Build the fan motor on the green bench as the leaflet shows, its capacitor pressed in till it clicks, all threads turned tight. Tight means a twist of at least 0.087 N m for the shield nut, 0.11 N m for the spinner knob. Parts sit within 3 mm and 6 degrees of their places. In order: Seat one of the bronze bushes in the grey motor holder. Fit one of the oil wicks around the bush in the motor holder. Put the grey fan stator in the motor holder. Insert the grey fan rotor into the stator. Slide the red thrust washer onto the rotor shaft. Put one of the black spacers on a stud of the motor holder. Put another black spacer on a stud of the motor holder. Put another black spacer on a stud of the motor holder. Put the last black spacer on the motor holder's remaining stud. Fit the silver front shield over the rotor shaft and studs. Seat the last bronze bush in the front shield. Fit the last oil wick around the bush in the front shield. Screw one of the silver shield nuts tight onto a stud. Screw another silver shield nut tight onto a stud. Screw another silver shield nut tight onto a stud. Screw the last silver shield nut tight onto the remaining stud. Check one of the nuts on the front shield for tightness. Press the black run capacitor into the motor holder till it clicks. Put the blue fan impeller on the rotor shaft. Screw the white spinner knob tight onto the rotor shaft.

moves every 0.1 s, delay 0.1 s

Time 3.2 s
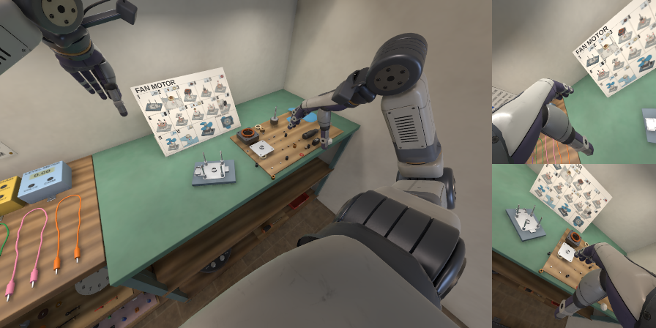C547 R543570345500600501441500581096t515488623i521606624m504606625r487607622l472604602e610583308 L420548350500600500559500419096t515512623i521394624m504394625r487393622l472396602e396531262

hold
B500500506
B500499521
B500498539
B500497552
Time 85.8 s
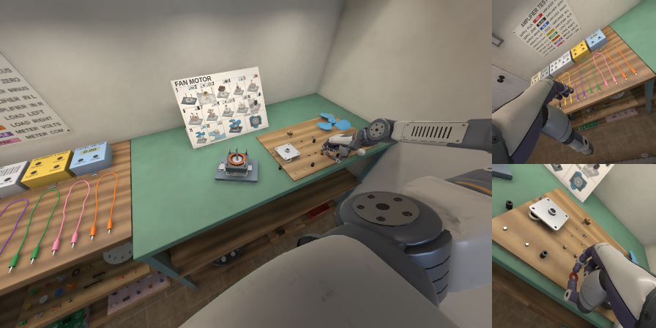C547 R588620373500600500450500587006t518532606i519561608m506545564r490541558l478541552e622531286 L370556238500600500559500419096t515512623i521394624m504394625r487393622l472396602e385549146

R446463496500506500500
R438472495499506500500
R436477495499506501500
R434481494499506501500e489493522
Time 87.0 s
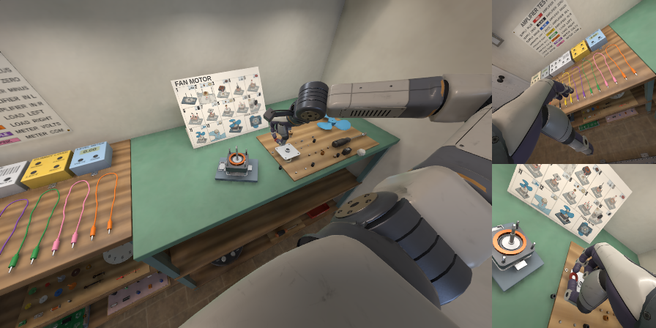C547 R527595368500600500470500595006t518532606i519561608m506545564r490541558l478541552e611533313 L370556238500600500559500419096t515512623i521394624m504394625r487393622l472396602e385549146

R477498498e474605530
R479498499500502500500
R479498498500502500500
R478497497500502500500
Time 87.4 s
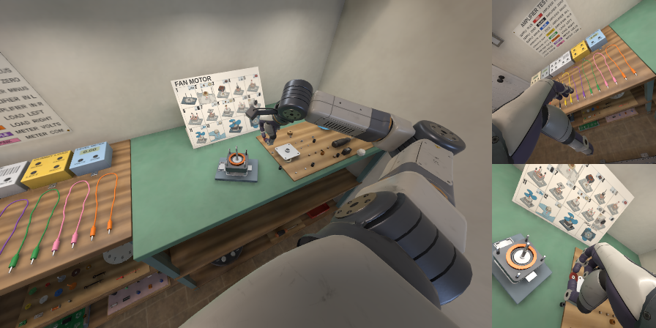C547 R517594367500600500473500596006t518532606i519561608m506545564r490541558l478541552e603567324 L370556238500600500559500419096t515512623i521394624m504394625r487393622l472396602e385549146

R477497497500502499500
R472498498500503499500e461522522
R459499497500504500500e447522527
R452500496500504500500e444513528
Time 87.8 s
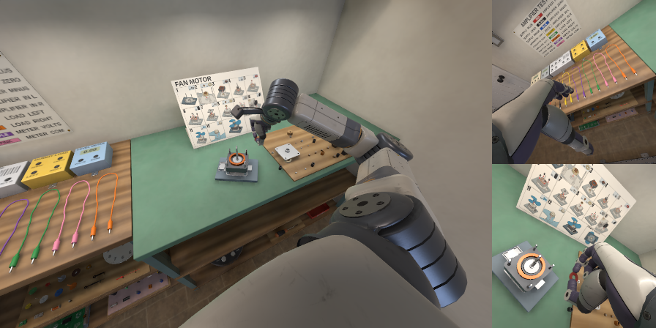C547 R508592367500600500476500597006t518532606i519561608m506545564r490541558l478541552e590578332 L370556238500600500559500419096t515512623i521394624m504394625r487393622l472396602e385549146

R456503496500504500500e454504522
R470506497e473498513
R484510498500502500500e489497506
R494510499e498497502
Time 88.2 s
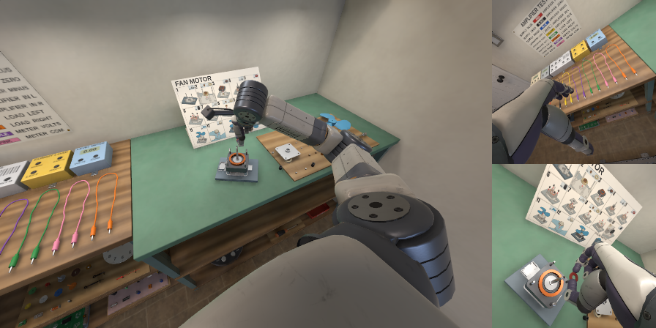C547 R493593365500600500481500598006t518532606i519561608m506545564r490541558l478541552e573581341 L370556238500600500559500419096t515512623i521394624m504394625r487393622l472396602e386549146

R499508500
R500505500
hold
hold
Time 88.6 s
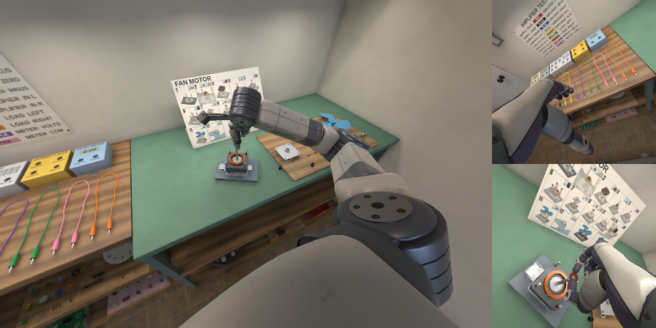C547 R491596365500600500482500598006t518532606i519561608m506545564r490541558l478541552e573581341 L370556238500600500559500419096t515512623i521394624m504394625r487393622l472396602e386549146

hold
R501502500500500504500
R502503501500500507500
R502505500500500507500
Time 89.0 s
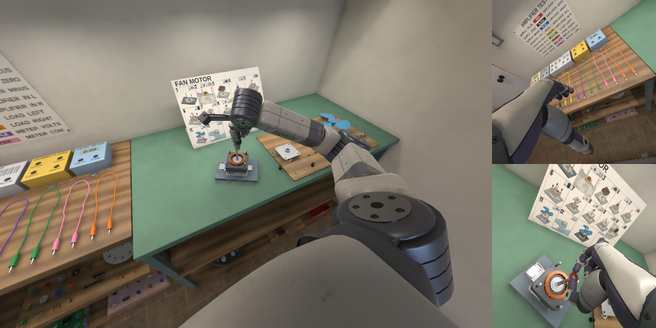C547 R491597365497600500482499598006t518532606i519561608m506545564r490541558l478541552e573581341 L370556238500600500559500419096t515512623i521394624m504394625r487393622l472396602e386549146

R502504500
R500504500
R500504501
R500509500
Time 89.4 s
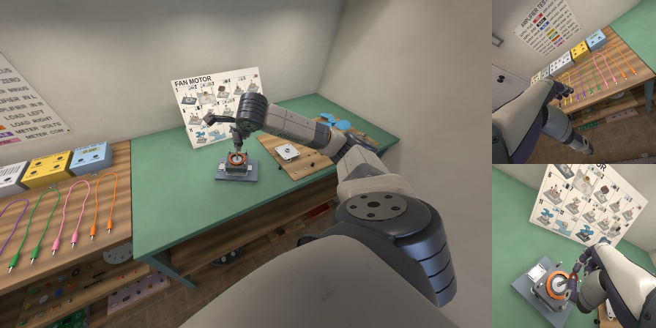C547 R491598365492600500482498598006t518532606i519561608m506545564r490541558l478541552e577581339 L370556238500600500559500419096t515512623i521394624m504394625r487393622l472396602e385549146

R500514500
R500518500t499502499r499501499
R499517500
R500512500
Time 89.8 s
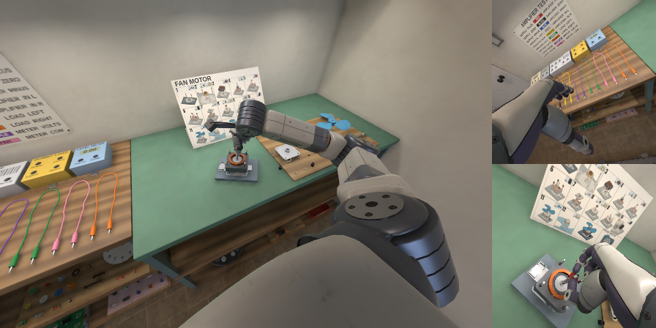C547 R491604365493600500482499598006t518532607i519561608m506545564r490542557l478541552e578583338 L370556238500600500559500419096t515512623i521394624m504394625r487393622l472396602e385549146

R500506500
R500502500
hold
hold
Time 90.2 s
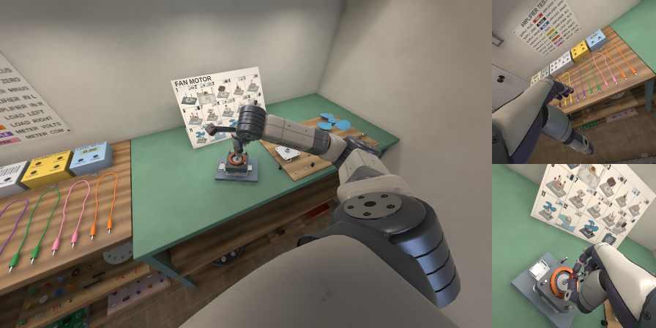C547 R491606365493600500482498598006t517532607i519561608m506545564r490542557l478541552e579584337 L370556238500600500559500419096t515512623i521394624m504394625r487393622l472396602e385549146

R500501500
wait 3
R500501500
R500504500
R500508500
